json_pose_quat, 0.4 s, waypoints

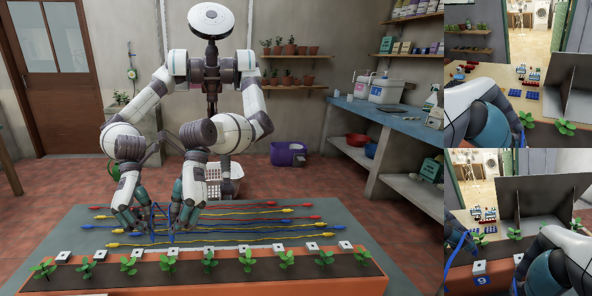R 935 -200 140, 19 48 -86, 89 -45 -5, 0, tips 20 47 153, 25 69 155, 8 54 89. L 999 -111 198, 17 -45 -88, -89 -45 6, 0, tips 21 -47 153, 25 -69 155, 9 -54 89. Base. Camera 1457 -14 602, -92 5 -39, 5 100 0
{"right": {"position": [0.935, -0.200, 0.140], "rotation": [0.161, -0.823, -0.502, -0.213], "gripper": 0.000, "thumb": [0.020, 0.047, 0.153], "index": [0.025, 0.069, 0.155], "middle": [0.008, 0.054, 0.089]}, "left": {"position": [0.999, -0.111, 0.198], "rotation": [0.153, 0.830, -0.501, 0.192], "gripper": 0.000, "thumb": [0.021, -0.047, 0.153], "index": [0.025, -0.069, 0.155], "middle": [0.009, -0.054, 0.089]}, "base": [0.000, 0.000, 0.000]}

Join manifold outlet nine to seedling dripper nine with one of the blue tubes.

{"right": {"position": [0.935, -0.200, 0.104], "rotation": [0.161, -0.824, -0.500, -0.214], "thumb": [0.021, 0.052, 0.151], "index": [0.025, 0.064, 0.154]}, "left": {"position": [0.999, -0.110, 0.178], "rotation": [0.149, 0.831, -0.500, 0.192], "thumb": [0.022, -0.053, 0.151], "index": [0.026, -0.062, 0.153]}}
